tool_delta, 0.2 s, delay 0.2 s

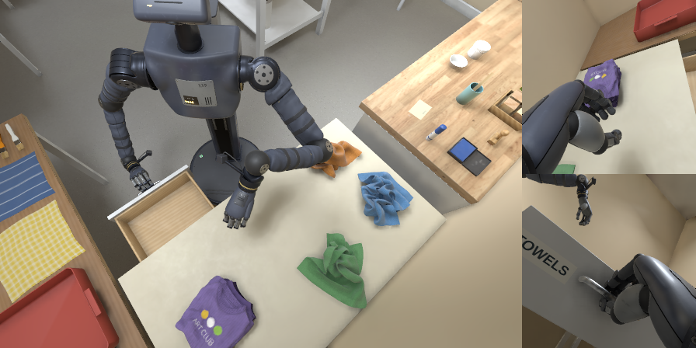R -496 1125 397, 60 34 -72, 27 -94 -22, 0, tips 15 37 123, 20 53 126, 4 51 123, -13 52 121, -29 55 110. L -79 816 194, -14 99 -9, 38 14 92, 25, tips 15 -27 124, 21 -67 125, 4 -66 125, -13 -67 122, -28 -69 110. Base. Camera 1839, 2 92 38, 100 -2 0

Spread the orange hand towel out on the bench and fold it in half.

R500500500500500500542t500480501i501523500m500524502r500523500l500520499 L500500500500500500501t500501500i500500500m500500500r500500500l500500500 B500500500
